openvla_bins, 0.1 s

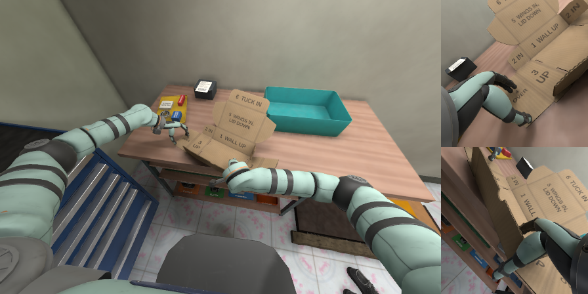R 47 114 609, 2 60 80, 6 -80 60, 81, tips 13 -11 103, 18 88 105, 4 87 106. L -192 -43 719, 22 74 63, -69 58 -44, 60, tips 12 -3 104, 18 -76 106, 3 -75 105. Base. Head 6 46. Camera 1368, -1 -61 -79

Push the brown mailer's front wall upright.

128 128 128 128 128 128 223 128 128 128 128 128 128 128 128 128 136 128 129 127 128 129 190 128 128 128 128 128 128 128 128 128 128 128 128 128 128
